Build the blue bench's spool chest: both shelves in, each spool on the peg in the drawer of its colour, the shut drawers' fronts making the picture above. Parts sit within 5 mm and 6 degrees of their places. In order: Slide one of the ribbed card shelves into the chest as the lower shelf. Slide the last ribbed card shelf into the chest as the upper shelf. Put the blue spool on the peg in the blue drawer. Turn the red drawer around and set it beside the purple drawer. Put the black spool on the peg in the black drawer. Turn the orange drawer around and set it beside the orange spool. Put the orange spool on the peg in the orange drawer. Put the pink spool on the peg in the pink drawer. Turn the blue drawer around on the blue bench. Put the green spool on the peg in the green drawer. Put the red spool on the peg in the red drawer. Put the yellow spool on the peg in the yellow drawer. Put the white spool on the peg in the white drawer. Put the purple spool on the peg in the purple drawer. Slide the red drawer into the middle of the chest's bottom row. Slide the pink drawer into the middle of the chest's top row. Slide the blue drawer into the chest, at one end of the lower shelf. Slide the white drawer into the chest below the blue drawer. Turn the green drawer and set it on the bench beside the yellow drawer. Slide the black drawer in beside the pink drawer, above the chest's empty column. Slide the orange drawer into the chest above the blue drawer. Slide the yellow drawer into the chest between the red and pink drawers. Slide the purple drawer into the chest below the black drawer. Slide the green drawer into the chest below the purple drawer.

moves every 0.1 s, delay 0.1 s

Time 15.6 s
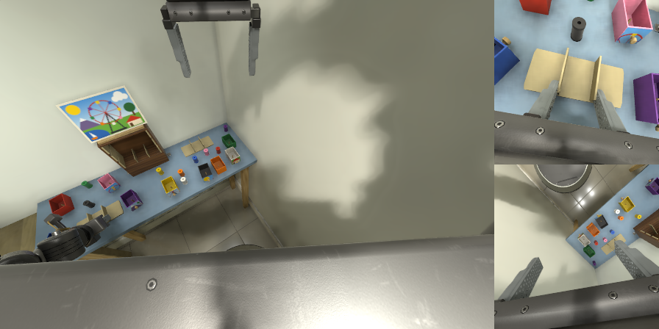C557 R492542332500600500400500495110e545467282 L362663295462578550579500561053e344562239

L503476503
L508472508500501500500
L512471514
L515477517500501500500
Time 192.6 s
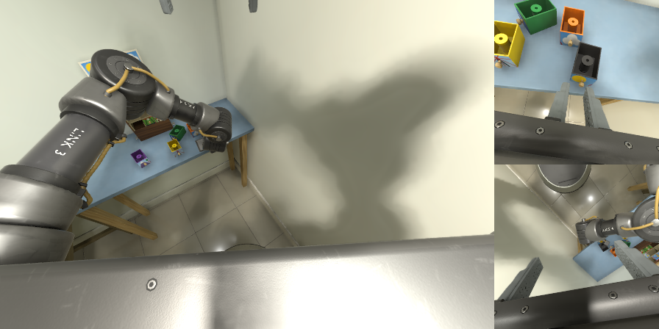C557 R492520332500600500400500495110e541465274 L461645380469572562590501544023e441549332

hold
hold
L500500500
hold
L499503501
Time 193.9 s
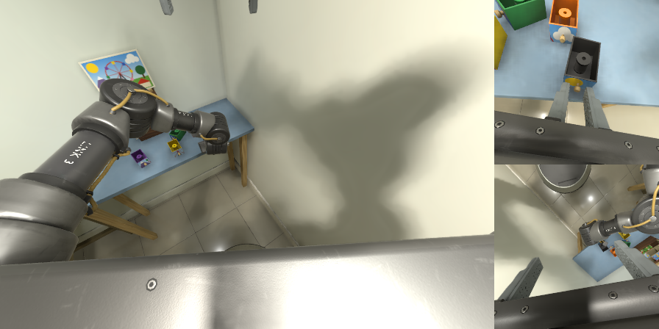C557 R492520332500600500400500495110e541465274 L460654385470571564591500542023e436562331

L500502501500500500500
hold
hold
hold
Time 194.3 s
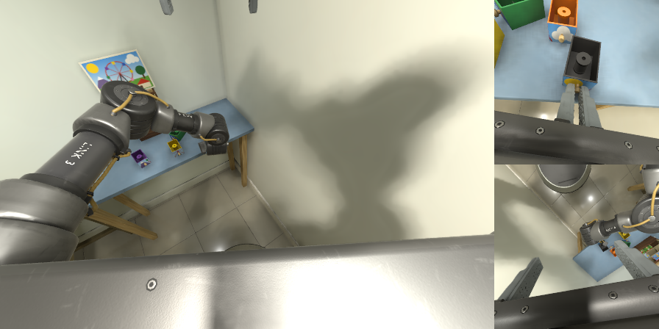C557 R492520332500600500400500495110e541465274 L460655386471571564591500542008e436563331

L500500500500500500497
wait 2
L500496500
L500491500
L500483500
L499475499
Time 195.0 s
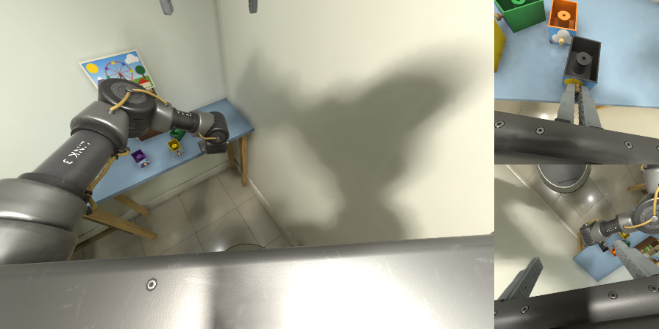C557 R492520332500600500400500495110e541465274 L460653386471571564591500542008e436562331

L493470499
L486470498500499500500
L475473496500498500500
L464476495500498500500
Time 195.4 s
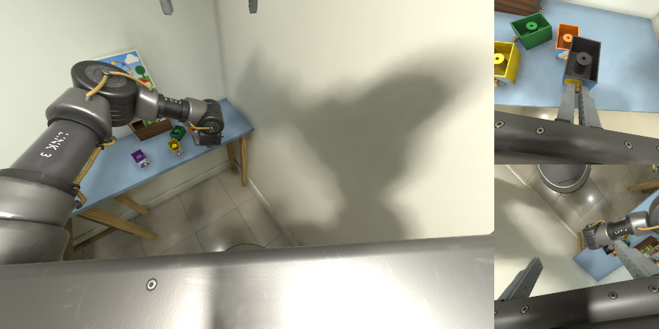C557 R492520332500600500400500495110e541465274 L456640385470571564591500542008e431553332

L456478494500497500500e462478493
L452479493500497500500e460477490
L451480492500497501500
L452481492500497501500
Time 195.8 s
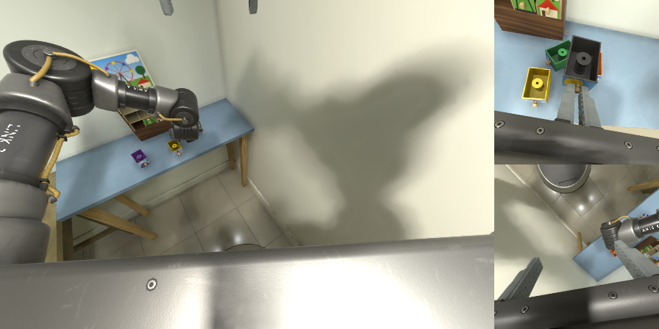C557 R492520332500600500400500495110e541465274 L437631382468571563589500546008e415544329

L451480493500497500500
L451480493500497500500
L451481492500497500500
L452481492500497500500e459487473
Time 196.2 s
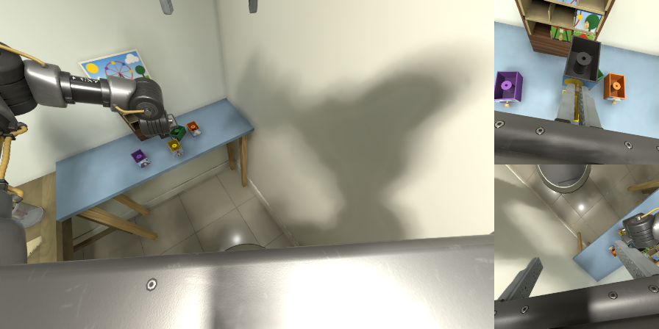C557 R492520332500600500400500495110e541465274 L413621379465571561587500550008e391536318

L454481494500497500500e463487472
L456483497e467490473
L465487500499498501500
L474491504e482502484
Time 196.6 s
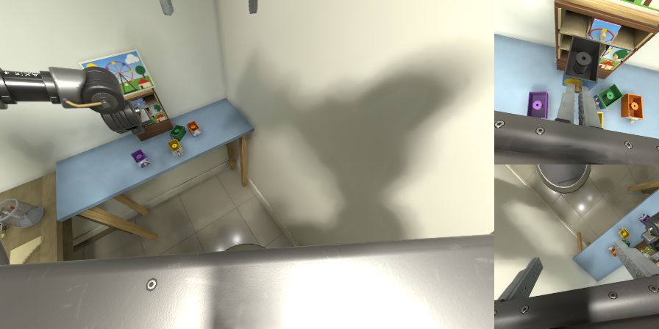C557 R492520332500600500400500495110e541465274 L396615378463571560585500553008e380532309

L484495506e487509490
L492498505
L497499503501500500500
L500500501
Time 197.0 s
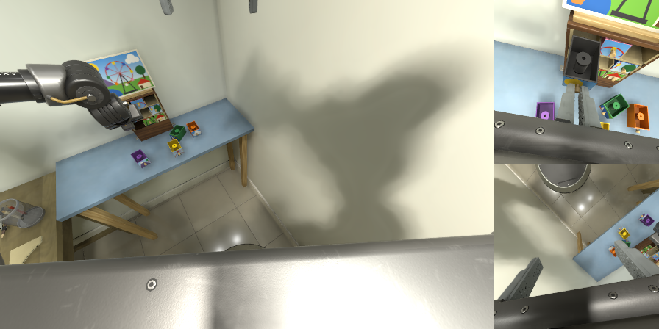C557 R492520332500600500400500495110e541465274 L390613380462571559585501553008e374534305

hold
hold
hold
L499500502500500499500
L498499504501500498500
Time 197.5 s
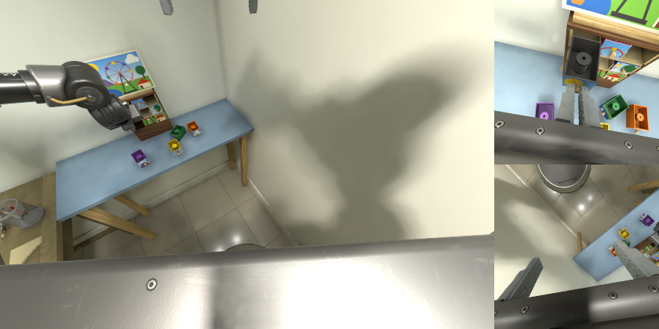C557 R492520332500600500400500495110e541465274 L390613380463571560585500553008e373534304

L497499505
L497500505
L497500505
L498500504
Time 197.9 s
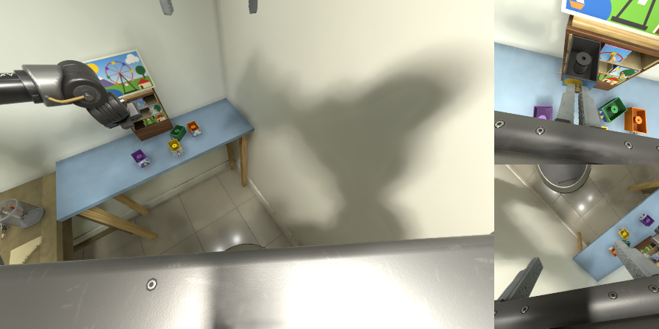C557 R492520332500600500400500495110e541465274 L388613382463571560585498553008e373535304

L499499503
hold
hold
hold
L498500502
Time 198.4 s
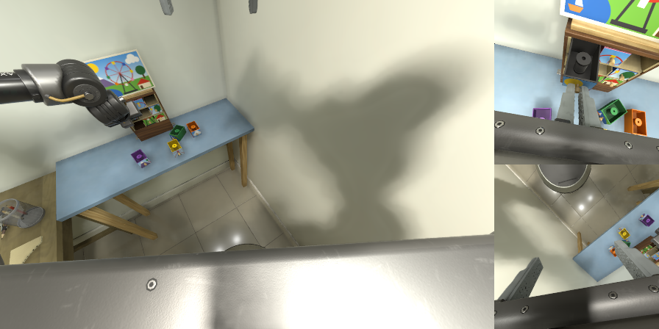C557 R492520332500600500400500495110e541465274 L388613383463571560585498553008e373535304

L496500506
L494500510
L492500513
L490500515
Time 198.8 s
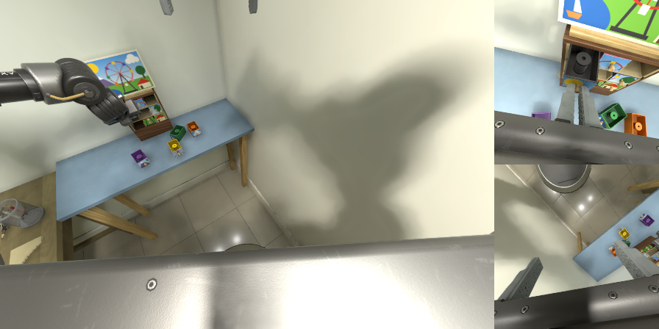C557 R492520332500600500400500495110e541465274 L385613387463571560585498553008e373536304

L490500516
L490499515
L491499514
L493500511
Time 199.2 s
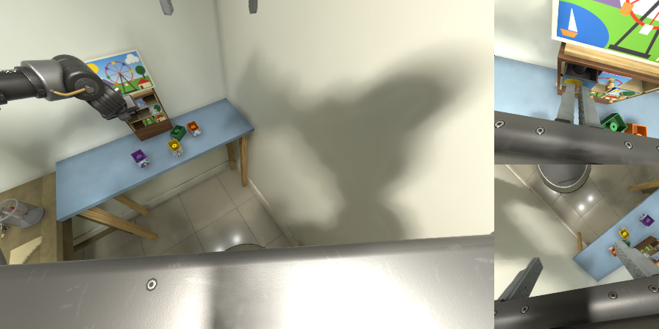C557 R492520332500600500400500495110e541465274 L381613393463571560585498553008e374537305

L495500508
L497499504
L498500502
L500500501
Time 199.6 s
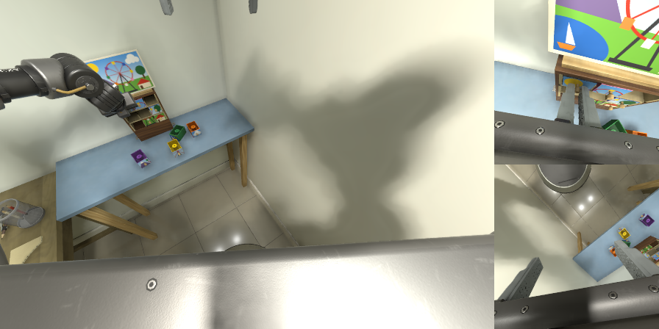C557 R492520332500600500400500495110e541465274 L379613396463571560585498553008e375537306

hold
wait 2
L500500500500500500515
hold
hold
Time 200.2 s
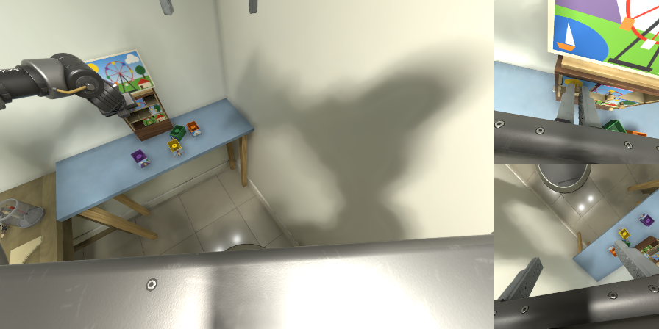C557 R492520332500600500400500495110e541465274 L379613396463571560585498553008e375537307

hold
hold
hold
L502499497
L506500493
